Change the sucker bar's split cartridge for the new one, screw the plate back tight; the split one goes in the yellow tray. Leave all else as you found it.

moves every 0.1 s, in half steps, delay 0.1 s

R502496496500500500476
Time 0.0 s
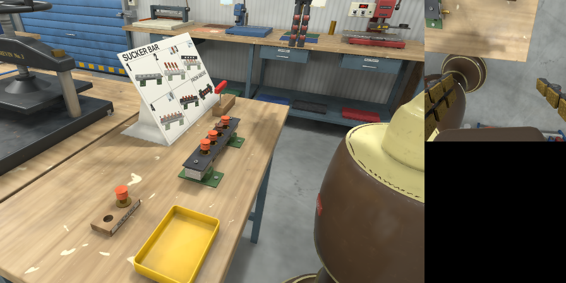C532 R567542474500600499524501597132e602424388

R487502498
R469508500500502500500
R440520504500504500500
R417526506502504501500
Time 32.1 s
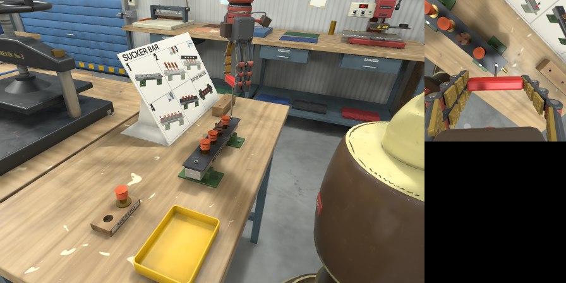C532 R516564438500600498486502599089e581431387

R502496496499628502500
R502496496497628501500
R501496498499628502500
R501496498500626500500
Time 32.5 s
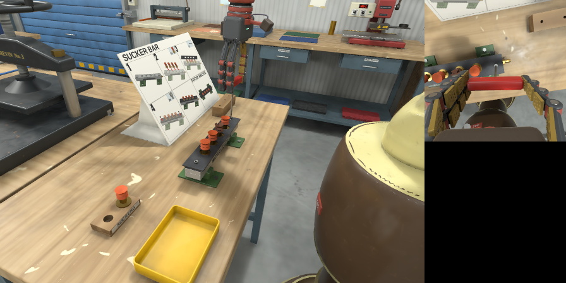C532 R516564437499600499569502572089e582431387

R501496498500626500500
R501496498497628501500
R501498498499628502500
R501498498499628502500
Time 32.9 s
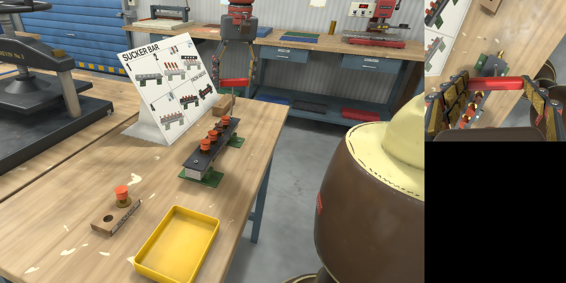C532 R515564437498600500600502491089e582431386

R501498498500626500500
R501498498499628502500
R500498500499628502500
R500498500499628502500
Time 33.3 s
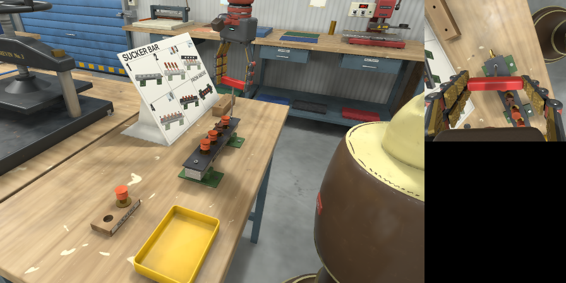C532 R515565438499600501555502417089e582431386

R500498500500618500500
R501498498500576500500
R503498499500532500500
R503496499
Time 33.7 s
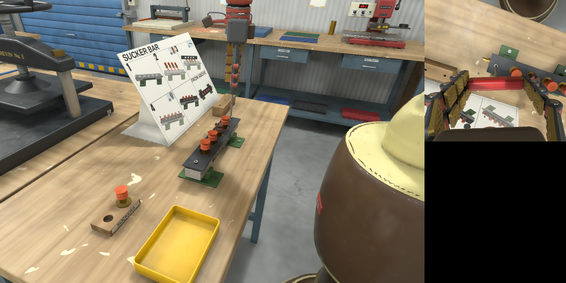C532 R515565438500600502491502400089e581431387

hold
hold
R503498499500534500500
R503498499500562500500
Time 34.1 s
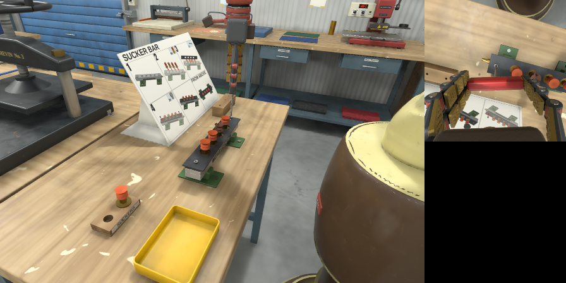C532 R515565438501600502483502401089e581431387

R503500499500552500500
R501500498
R501504498
R501506498
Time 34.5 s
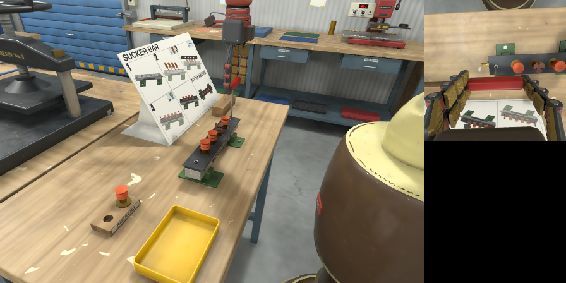C532 R515566438501600501461502408089e580432387

R503504499
R503500499500502500500
hold
hold
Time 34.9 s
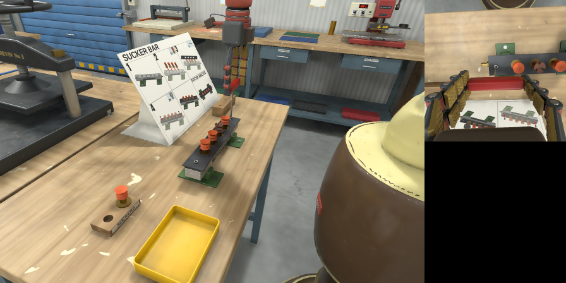C532 R515567438501600501460501408089e580432388

R504498497500452500500
R502498496500402500500
R502498496502376501500
R504498497501376498500
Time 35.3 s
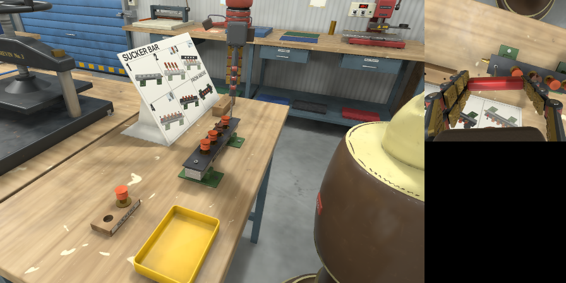C532 R515567438500600502513502401089e580432387

R504498497500378500500
R504498497500378500500
R504498497500376500500
R504498497501376498500
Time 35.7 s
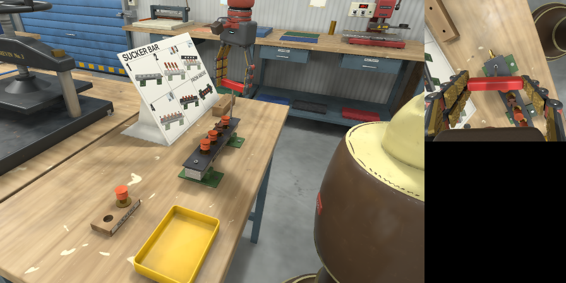C532 R515566437498600501584502446089e581431387

R504498497501376498500
R504498497501376498500
R505498498501376498500
R504498500501378498500
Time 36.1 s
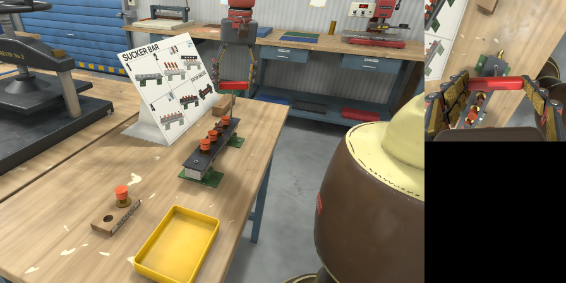C532 R516566437498600500595502530089e581431387

R504498500501378498500
R504498500501376498500
R504498500501376498500
R503498499501376498500
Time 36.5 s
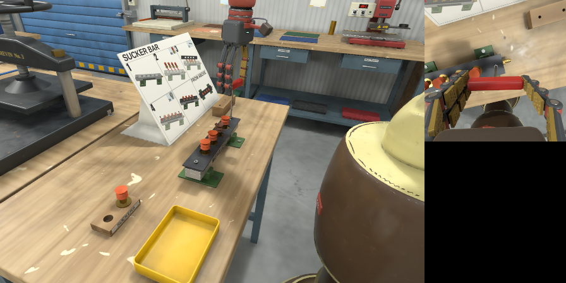C532 R516566437498600498539502592089e581432388

R503498499501376498500
R502498501501376498500
R502498501501376498500
R502498501503378499500
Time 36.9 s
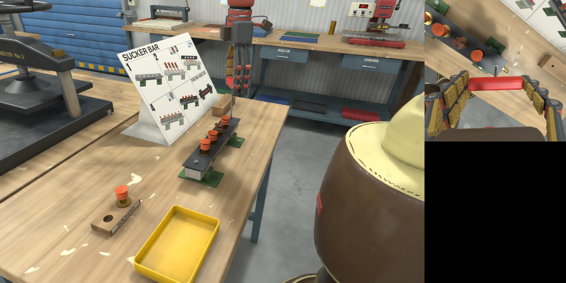C532 R516566438500600498455502589089e580432388

R501498498503378499500
R501498498503376499500
R501498498503376499500
R500498500503386499500
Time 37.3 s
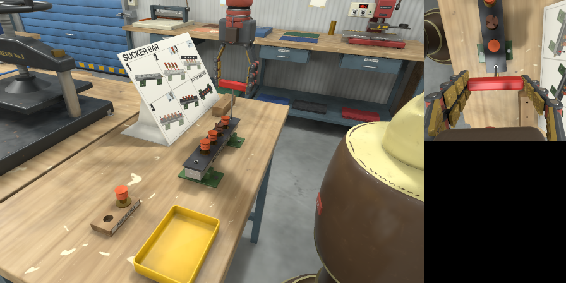C532 R516566438501600499403501523089e580432388

R501498498502432501500
R503498499500482500500
R503498499500506500500
hold
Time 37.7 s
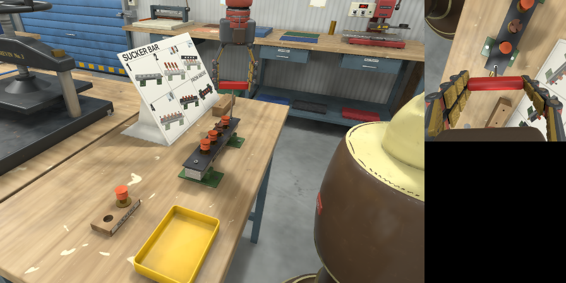C532 R516566438501600500400501496089e580432388

hold
R503486499500508500500
R502472496500520500500
R501454494500552500500
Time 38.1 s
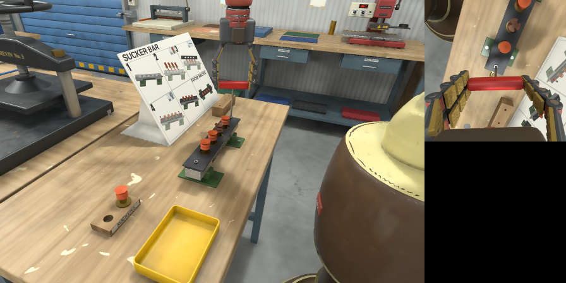C532 R516564438501600500400501503089e581431387

R498446486500584500500
R494448477500604500500
R489460468500610500500
R484472456497610501500
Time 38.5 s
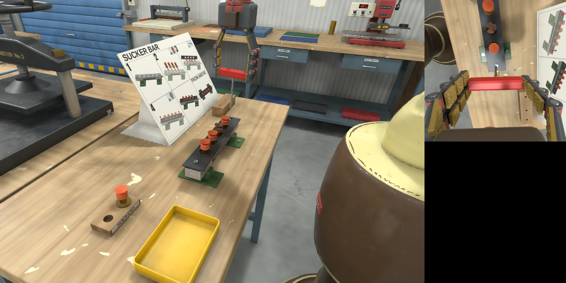C532 R514555434501600500423501564089e585429383

R479482447497610501500
R477488439497610501500
R475494434499610502500
R476496432499610502500
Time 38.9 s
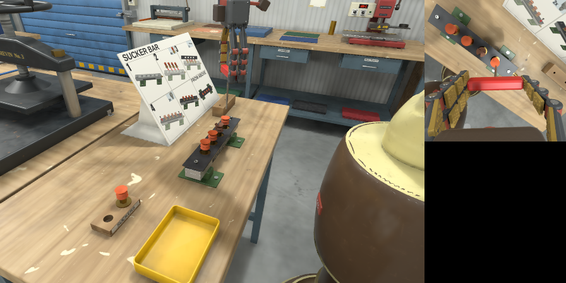C532 R509553423500600499489501599089e586427378

R476498432497610501500
R473496433497610501500
R472496435497610501500
R472496435497610501500
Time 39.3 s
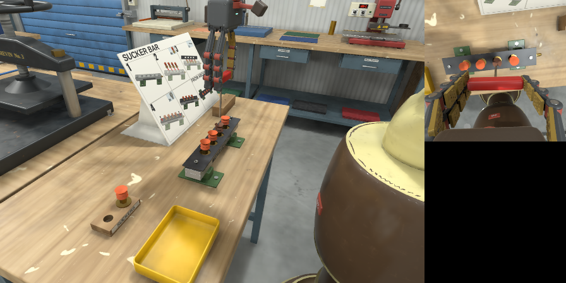C532 R504553409500600500562500579089e585427374

R472496435496610503500
R472496435498610504500
R474496436499610502500
R475496434497610501500
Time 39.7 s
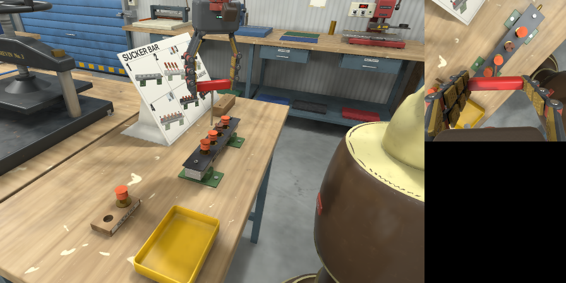C532 R498553396499600501599501513089e584427371

R474498436497610501500
R474500436496610503500
R475502438499606502500
R479510447499592502500
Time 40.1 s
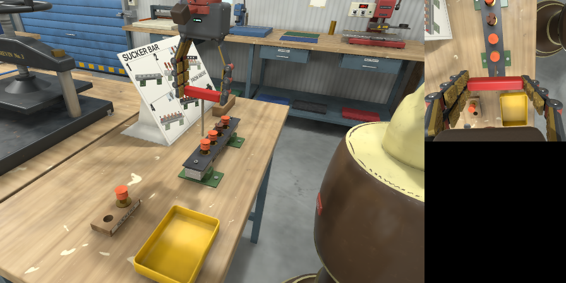C532 R492554383499600502580502441089e580428368

R484516461497572501500
R493516479496540503500
R499508493499516502500
R504502502
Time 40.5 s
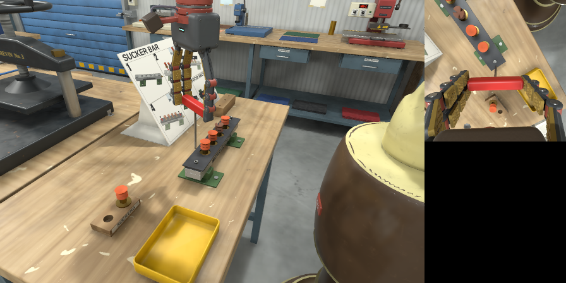C532 R490557377499600502556502417089e577429367

hold
hold
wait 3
R504496504
hold
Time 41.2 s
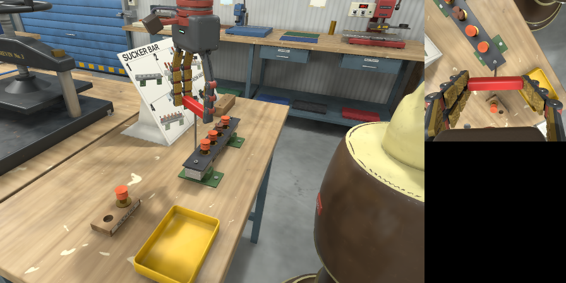C532 R490557377499600502556502417089e577429367

hold
hold
R502516505500496500500
R502536505500494500500
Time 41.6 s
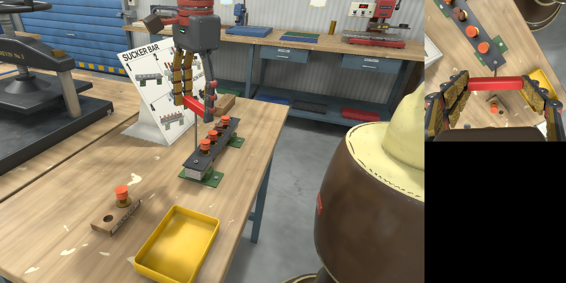C532 R490558377499600502557502418089e576429367

R504542506498494499500
R503530504500496500500
R503514504
R504504502
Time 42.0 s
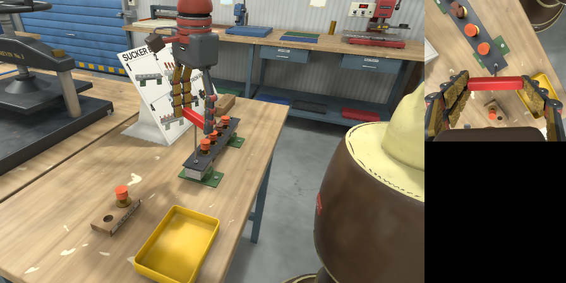C532 R490565378500600502559501420089e572432368

R504498502
hold
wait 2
R502498501
hold
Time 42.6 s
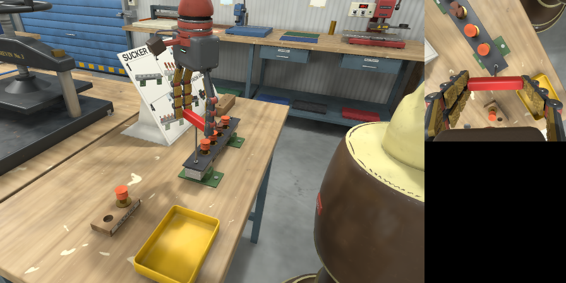C532 R490566378500600502559502420089e572432368

R503500499
R502502501
R502506501
R502506501
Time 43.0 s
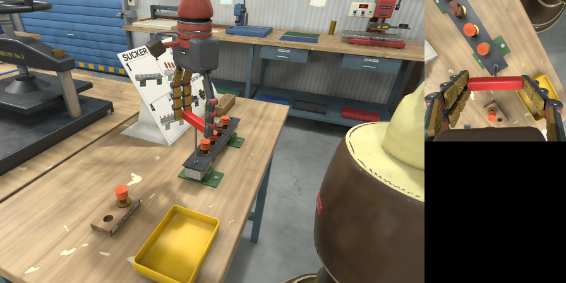C532 R490567378500600502559502420089e571432368

R502504501
hold
hold
R504500502499450502500
R504500500499400502500
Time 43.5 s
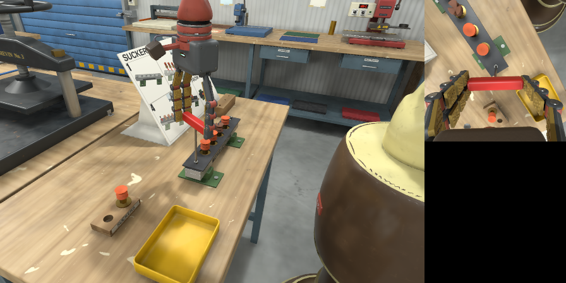C532 R490567378500600502561502421089e571432368

R504500500499372502500
R504500500500372500500
R504500502500372500500
R504500502500372500500
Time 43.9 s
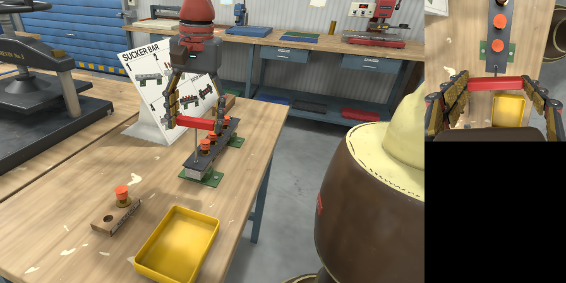C532 R490567378499600501600501495089e572432368

R504500502499372502500
R504500502501372503500
R504500502502372501500
R503500504502372501500
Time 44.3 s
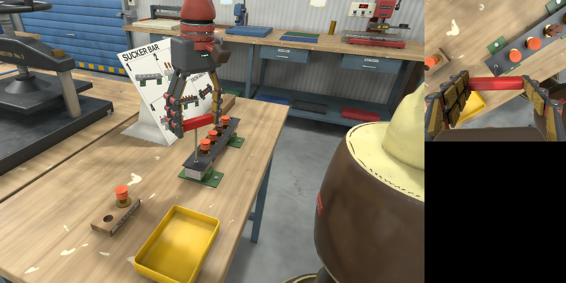C532 R491567378499600499567502574089e572432368

R503500504500372500500
R503500504500370500500
R501500503502370501500
R501500503502372501500
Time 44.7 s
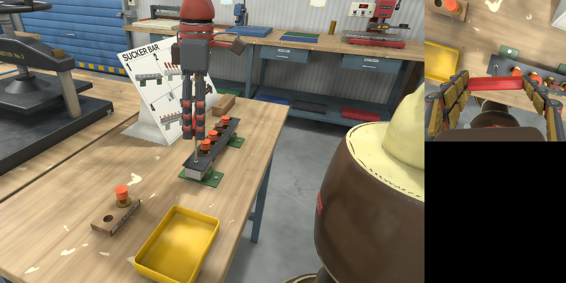C532 R491567378500600498484502599089e571432369

R501500503501372503500
R501500503499372502500
R501500503501372503500
R501500503502372501500
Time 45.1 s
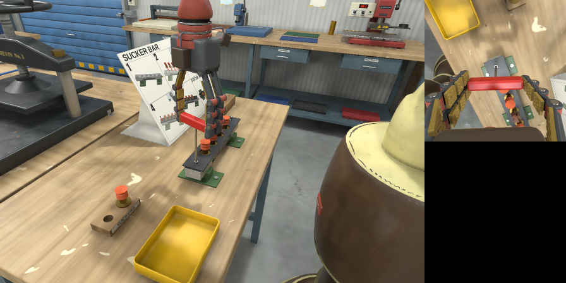C532 R490567379502600498413502549089e570433369

R500500500502372501500
R500500500502372501500
R502500501501372503500
R502500501499372502500
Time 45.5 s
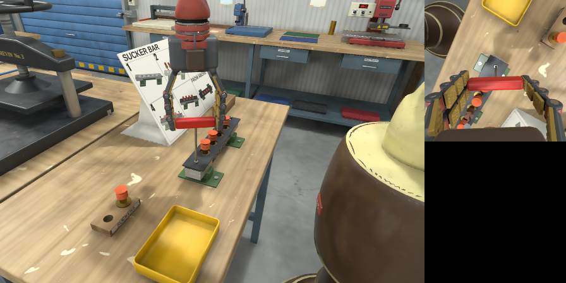C532 R490567379503600500407503463089e570433368

R502500501501370503500
R501498498501382503500
R502490501501438503500
R502482501499506502500
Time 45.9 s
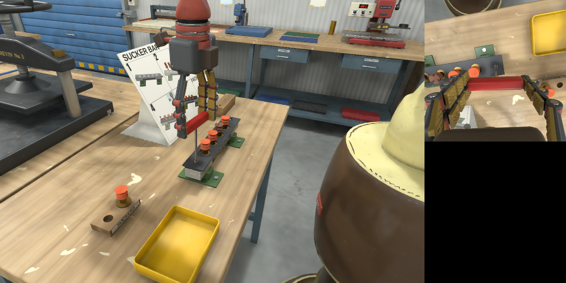C532 R490567378502600501465502406089e570433368

R503480504499570502500
R504486502499606502500
R505496503498624499500
R504498502498626499500
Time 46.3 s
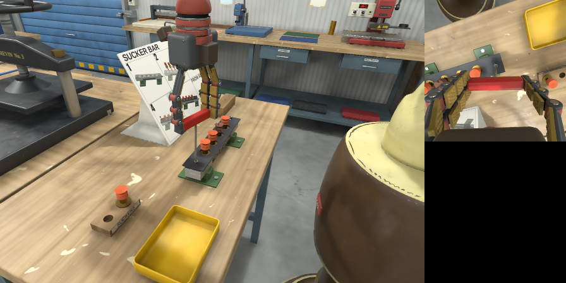C532 R490565379501600501423501436089e572432368

R504498502500626500500
R504496502500626500500
R504494500499626502500
R504496500497626501500
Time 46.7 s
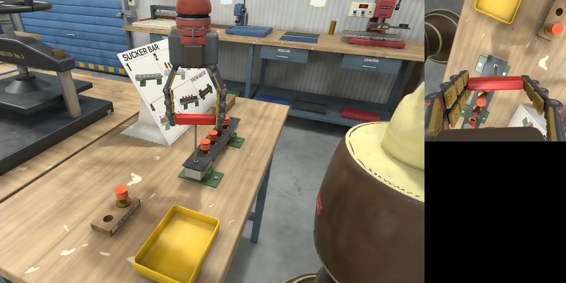C532 R490565379502600499402502520089e572432368

R504496500498628499500
R504498502498628499500
R504498502500628500500
R504498500500626500500
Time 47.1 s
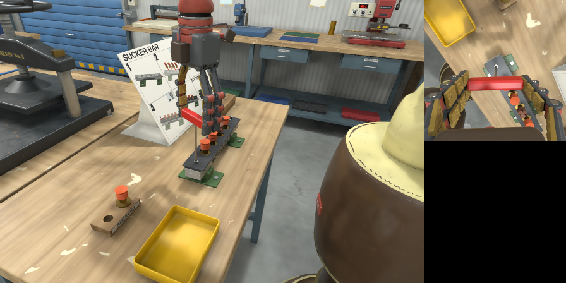C532 R490565378500600498454502589089e573432368

R504496500498626499500
R503496499497628501500
R502496501497628501500
R502496501499628502500
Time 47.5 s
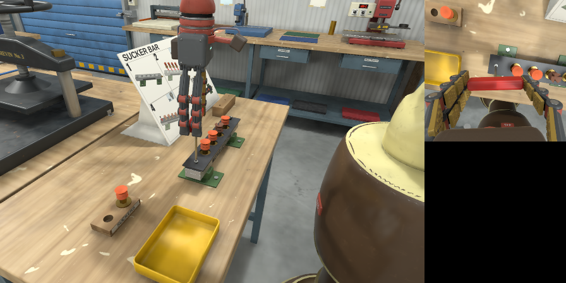C532 R491565378499600499541502591089e574431368

R500496500500626500500
R501498498498628499500
R500498500498628499500
R502498501499628502500
